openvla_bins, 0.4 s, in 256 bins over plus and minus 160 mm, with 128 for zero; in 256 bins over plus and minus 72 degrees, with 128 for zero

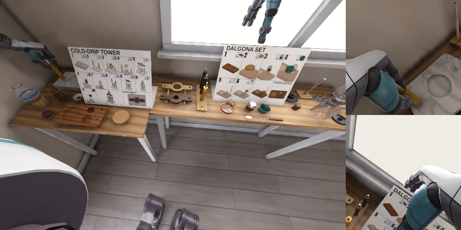R 294 -312 415, -1 55 83, 1 -83 55, 119, tips 21 -14 152, 30 130 154, 6 130 155. L -758 -310 716, 0 55 84, -31 79 -52, 7, tips 21 -38 153, 24 -76 154, 9 -56 79. Base. Camera 557, 0 -55 -83

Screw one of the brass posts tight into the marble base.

128 128 128 128 128 128 255 128 128 128 128 128 128 128 128 128 128 128 127 127 112 103 19 126 138 131 127 119 131 128 128 128 128 128 128
